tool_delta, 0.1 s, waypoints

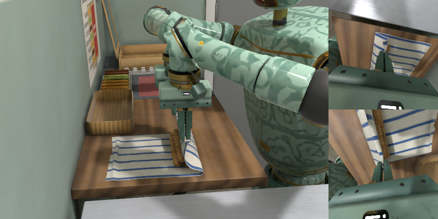R 28 357 841, 1 100 0, -100 1 -5, 6. L 41 358 703, 1 100 1, -100 1 -5, 2. Base. Camera 448, -1 39 92, 100 2 0

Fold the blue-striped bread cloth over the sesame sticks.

R498521524499500501498 L498522525499502499498 B500500500
